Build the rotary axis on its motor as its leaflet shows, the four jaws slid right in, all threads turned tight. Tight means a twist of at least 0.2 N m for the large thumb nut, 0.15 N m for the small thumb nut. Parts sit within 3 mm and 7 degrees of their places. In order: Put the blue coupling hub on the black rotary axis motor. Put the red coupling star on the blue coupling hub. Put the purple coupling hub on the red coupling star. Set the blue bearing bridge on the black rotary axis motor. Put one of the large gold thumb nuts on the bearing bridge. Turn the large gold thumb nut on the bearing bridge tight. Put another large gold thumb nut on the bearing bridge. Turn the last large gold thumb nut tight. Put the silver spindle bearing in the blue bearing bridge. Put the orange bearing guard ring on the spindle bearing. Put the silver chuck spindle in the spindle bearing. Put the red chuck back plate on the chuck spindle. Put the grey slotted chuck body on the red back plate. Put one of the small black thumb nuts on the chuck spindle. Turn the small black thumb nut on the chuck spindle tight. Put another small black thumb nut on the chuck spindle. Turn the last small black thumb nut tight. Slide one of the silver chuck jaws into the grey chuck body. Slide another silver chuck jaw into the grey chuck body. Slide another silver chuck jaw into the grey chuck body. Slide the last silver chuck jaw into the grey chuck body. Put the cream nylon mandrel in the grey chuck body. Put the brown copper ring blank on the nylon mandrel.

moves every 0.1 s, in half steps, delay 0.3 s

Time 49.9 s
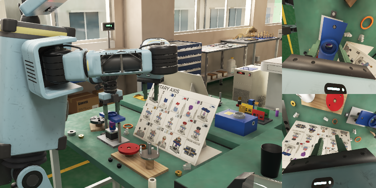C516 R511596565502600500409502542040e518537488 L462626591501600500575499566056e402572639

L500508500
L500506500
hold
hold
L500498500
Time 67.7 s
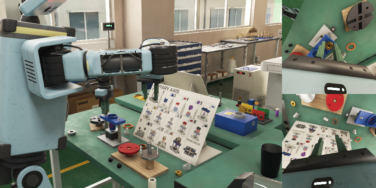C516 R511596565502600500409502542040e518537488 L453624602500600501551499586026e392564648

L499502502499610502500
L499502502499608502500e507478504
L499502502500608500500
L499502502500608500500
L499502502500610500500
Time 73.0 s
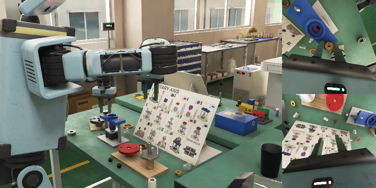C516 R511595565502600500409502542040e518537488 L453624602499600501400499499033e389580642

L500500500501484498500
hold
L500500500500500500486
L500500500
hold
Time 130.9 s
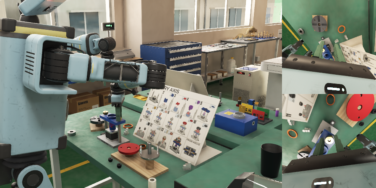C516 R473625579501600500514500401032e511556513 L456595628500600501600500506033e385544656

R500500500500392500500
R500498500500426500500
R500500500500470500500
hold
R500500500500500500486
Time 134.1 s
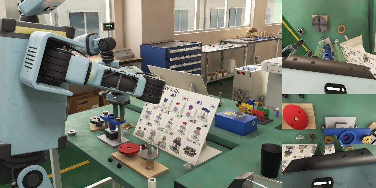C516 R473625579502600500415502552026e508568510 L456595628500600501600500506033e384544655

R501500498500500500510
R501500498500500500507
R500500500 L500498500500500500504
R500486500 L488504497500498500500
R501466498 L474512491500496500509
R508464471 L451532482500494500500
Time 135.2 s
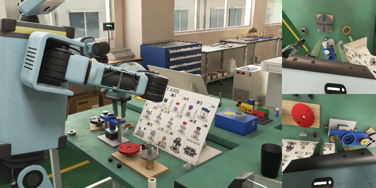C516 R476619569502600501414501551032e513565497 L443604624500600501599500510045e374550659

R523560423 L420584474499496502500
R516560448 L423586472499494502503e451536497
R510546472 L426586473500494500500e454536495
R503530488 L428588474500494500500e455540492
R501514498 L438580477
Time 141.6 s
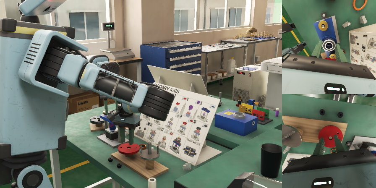C516 R485638542502600500414502550032e512569471 L463621591499600501598500521041e405562640

L500508500
L500508500
L500506500
hold
hold
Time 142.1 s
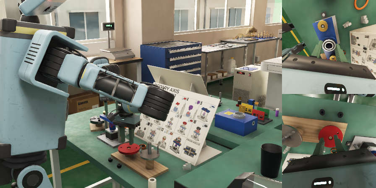C516 R485638542502600500414502550032e512569471 L463623591500600501598500521041e405563640

L500500500
hold
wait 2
L500500500500500500510
hold
hold
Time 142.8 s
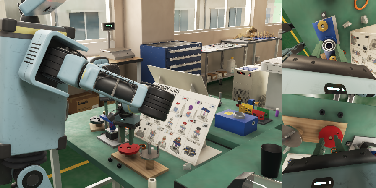C516 R485638542502600500414502550032e512569471 L463623591499600501598500521041e405563640

hold
L502494501
L501476502500496500500
L507464521500484500507
L519472557500462500500
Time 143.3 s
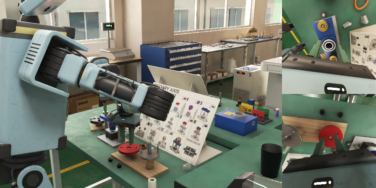C516 R485638542502600500414502550032e512569471 L463623591499600501598500521051e405563640

L533490592500448500509
L539506606500450500500
L539520606501456498504
L538532602501458498500
L535544599500458500505
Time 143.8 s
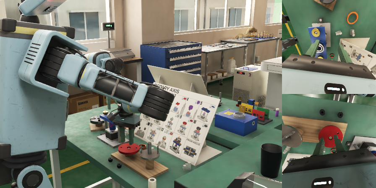C516 R485638542502600500414502550032e512569471 L469618608499600501586500552062e401560643

L535558593500456500500e510514486
L529574576501460498500
L518592547502476499500
L509602521502490499500
L503588503
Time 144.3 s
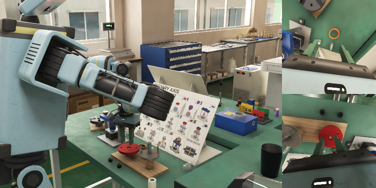C516 R485638542502600500414502550032e512569471 L478631633499600500559501581071e403564641

L501566498
L501540498
L502520499
hold
hold
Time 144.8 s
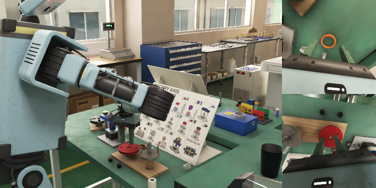C516 R485638542502600500414502550032e512569471 L479651636499600501556500583071e405574634

hold
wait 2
L498506499
L499514498
L499522498
L501522498
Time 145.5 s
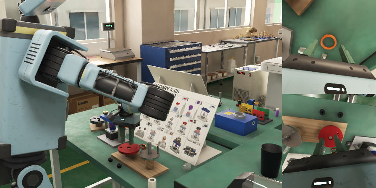C516 R485638542502600500414502550032e512569471 L479652636500600501556499583071e405574633

L500518500
L500510500
hold
hold
L500500500500500500460
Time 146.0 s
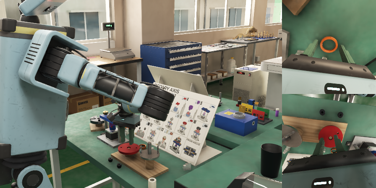C516 R485638542502600500414502550032e512569471 L478657635499600501556499583071e406577631

L500500500500500500460
L500500500500500500460
L500500500500500500460
L500500500500500500490
L500500500500500500490
L500500500500500500490
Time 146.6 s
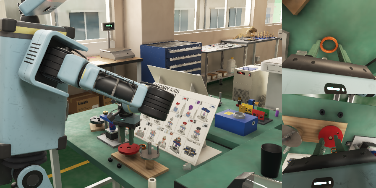C516 R485638542502600500414502550032e512569471 L478657635500600501556499583055e406577631

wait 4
L500476500
L499444502e490470528
L498406499500502500500e487452540
L494384490499508502500e484444541
L486382461499526502500e483446539
L474396428499546502500
L465418401498554501500
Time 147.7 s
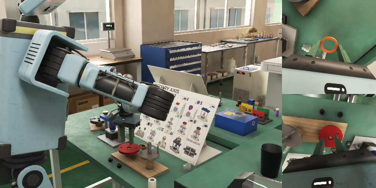C516 R485638542502600500414502550032e512569471 L478643635500600502557499582055e404571636

L459434387498552501500
L455454379499550502500
L455468378499552502500
L461488394499550502500e521496485
L471502417498544501500e521498485
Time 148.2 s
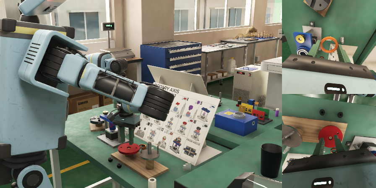C516 R485638542502600500414502550032e512569471 L469618610500600501587499549055e401560644

L483510450498528501500
L492512477
L498508493
hold
hold
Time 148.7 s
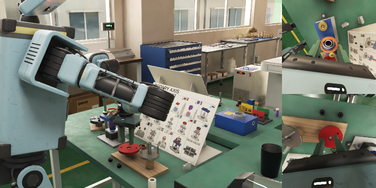C516 R485638542502600500414502550032e512569471 L463618591500600501598500520055e404560641

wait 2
L500502500
L500506500
L500510500502500501500
L500510500
L500510500
L500510500
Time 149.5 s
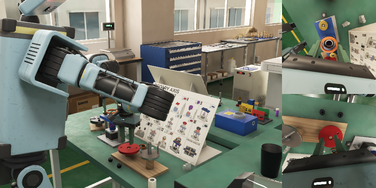C516 R485638542502600500414502550032e512569471 L463619591500600501598500520055e404561640

L500510500
L500510500
L500510500
L500510500
L502508501
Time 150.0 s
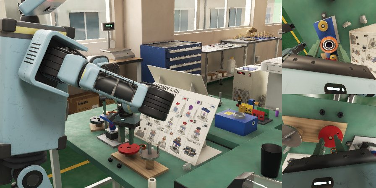C516 R485638542502600500414502550032e512569471 L463622591499600502598500520055e404563640

L500508500
L500500500
hold
hold
hold
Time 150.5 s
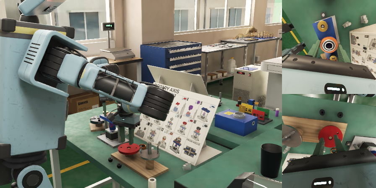C516 R484638542502600500414502550032e512569471 L463623591500600501598499520055e404563640

hold
hold
L500500500500500500510
L500500500500500500509
hold
hold
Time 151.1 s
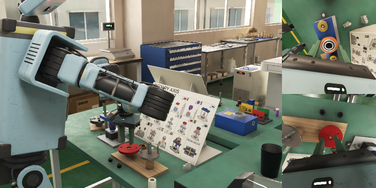C516 R485638542502600500414502550032e512569471 L463623591500600502598500520056e404563640

R502494499500506500500 L499490504
R505484495500520500500 L497470510
R517472484500540500500 L488462534
R534460468500564500500 L472472579
R553452452500580500503 L458490613500498500500
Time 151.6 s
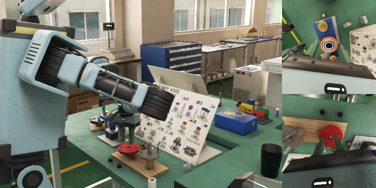C516 R485636541502600500417502556032e512569470 L462620592500600502598500520064e404562641

R566448442502584501500 L455500626
R571454437502584501500 L455510626
R569464438500584500500 L455518625e413490536
R558478448500578500500 L460526613500498500500e426494527
R541492464500564500500 L468528593e443500517
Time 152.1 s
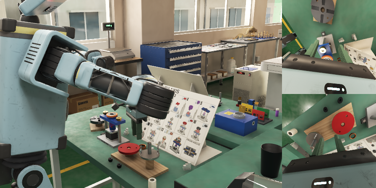C516 R498625530502600500465501594035e511562456 L453617617500600501598500521064e389559651

R525506478499542502500 L477530562e464506509
R513510489500520500500 L491520533500500500500
R506510493 L497514512
hold
hold
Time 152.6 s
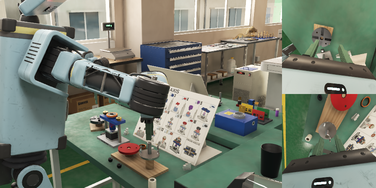C516 R509622519502600500522500598035e506555443 L445624641500600501598500522064e371558658

L500500500
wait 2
R498506499500488500500
R495510496500478500500
R495514495500480500500
R497520497500486500500
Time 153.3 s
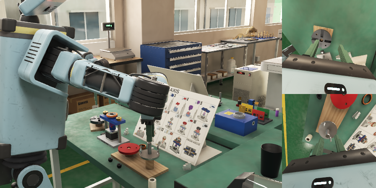C516 R509623519502600500521500598035e506555442 L445625641500600501598500522064e371559658

R498536499
R500550500
R500546500
R500534500e502506507
R500520500
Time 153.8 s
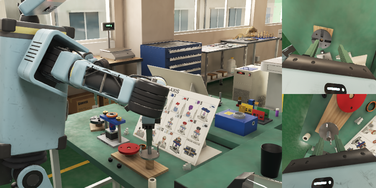C516 R508629518502600500508500600035e506558443 L445625641500600501598500522064e371559658

R500510500
hold
R500502500
R500500500500500500464
hold
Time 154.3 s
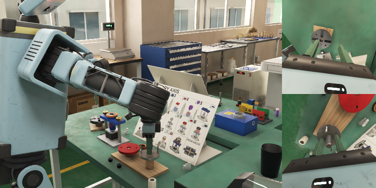C516 R509636518502600500508500600035e506559444 L445625641500600501598500522064e371558658

hold
hold
hold
hold
R500478500
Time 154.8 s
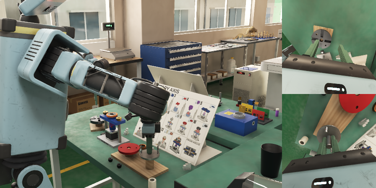C516 R508636518502600499508500600016e506559444 L445625641500600501598500522064e371559658

R500452500
R496418505
R486396515
R460406541
R434432567
R419450581e537520598
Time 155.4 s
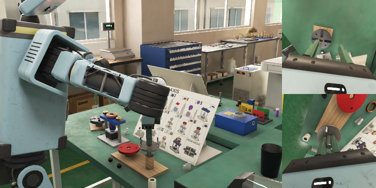C516 R507621519502600500508500600016e506554443 L445625641500600501598500522064e371558658

R418454585500498500500e535518613
R418460585e528518622
R418462585e518516630
R418466585e508512635
R416466585501500502500e499492637
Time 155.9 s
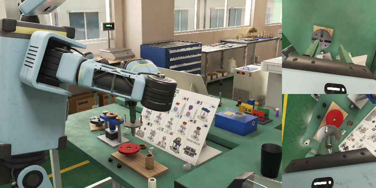C516 R490608538503600499507500600016e513558461 L445625641500600501598500522064e371559658

R414472584e492478635
R419474583e479480629
R431486570e473492607
R448494554
R469502531
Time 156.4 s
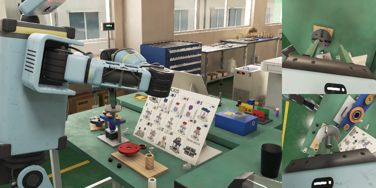C516 R467600561502600500507500600016e515558498 L445625641500600501598500522064e371559658

R486504515
R496504505
hold
hold
hold
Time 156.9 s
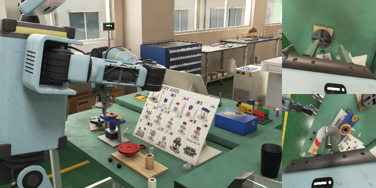C516 R457600571502600500508500600016e509558516 L445625641500600501598500522064e371559658

L500500500
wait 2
R505490514
R508484531
R515488558
R522500577
R521510572501498498500
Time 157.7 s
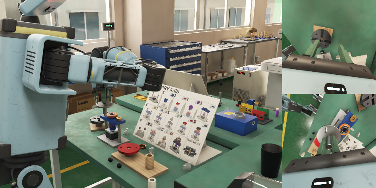C516 R458599574502600500507500600016e509557518 L445625641500600501598500522064e371559658

R516514554
R510514532
R505510514
hold
hold
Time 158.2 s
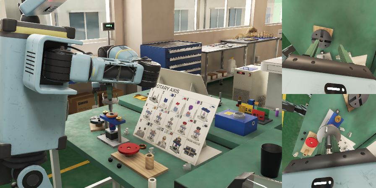C516 R463601589503600500507500600016e505557525 L445625641500600501598500522064e371559658

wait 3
R501498498
R501502498498502499500
R501506498
R500508500500502500500
R500508500
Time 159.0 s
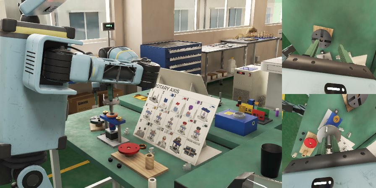C516 R463603590503600500506500600016e504558526 L445625641500600501598500522064e371559658

R500508500
R500508500
R500508500
R500506500
R500506500
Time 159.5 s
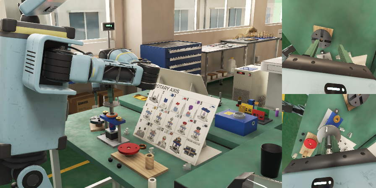C516 R463605590503600500508500600016e504559526 L445625641500600501598500522064e371559658

R498508499
R498510499
R498508499
R498508499
R498508499
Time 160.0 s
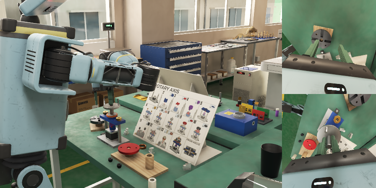C516 R463609590503600500508500600016e504561525 L445625641500600501598500522064e371559658

R500508500
R500508500499500502500
R498508499
R498508499
R498508499
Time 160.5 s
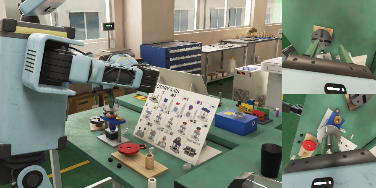C516 R463612590503600500508500600016e504563525 L445625641500600501598500522064e371559658

R498508499e501498498
R498508499
R498508499
R498510499
R498508499
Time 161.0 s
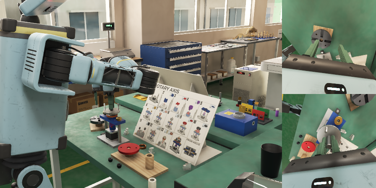C516 R463615590503600500508500600016e503563525 L445625641500600501598500522064e371558658

R498508499
R498506499
hold
hold
hold
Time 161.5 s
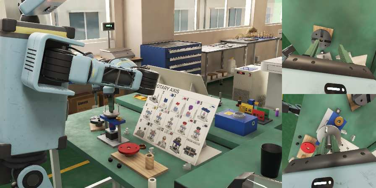C516 R463617590503600499508500600016e503564525 L445625641500600501598500522064e371558658

hold
R500498500500500500500
hold
hold
hold
hold
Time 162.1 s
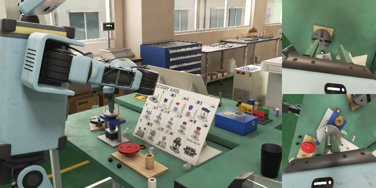C516 R463617590503600499508501600016e503564525 L445625641499600501598500522064e371559658

hold
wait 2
R500500500500500500510
R500500500500500500509
hold
hold
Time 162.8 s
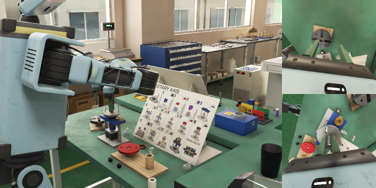C516 R463617590503600499508500600017e503564525 L445625641500600501598500522064e371559658

R500496500
R500474500
R501450496500500500512
R506432485
R515434469500500500532
R532474436
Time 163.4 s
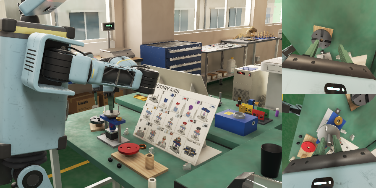C516 R463612590503600499508500600025e504562525 L445625641500600501598500522064e371559658

R547522411499500502522
R552554402e537522390
R550566404499500502516e529522390
R545576411e518524391
R542582414498500499517
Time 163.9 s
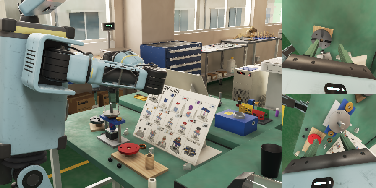C516 R471607575502600500508500600073e510560513 L445625641500600501598500522064e371559658

R540584422500500500500
R536588429500502500508
R527580447
R517566467500500500500
R509544484
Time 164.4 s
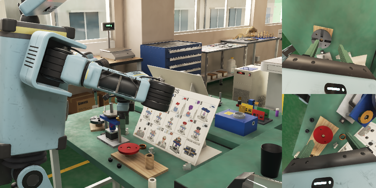C516 R484631550501600500508500600110e513568479 L445625641500600501598500522064e371559658

R504522495
R500508500
hold
hold
hold
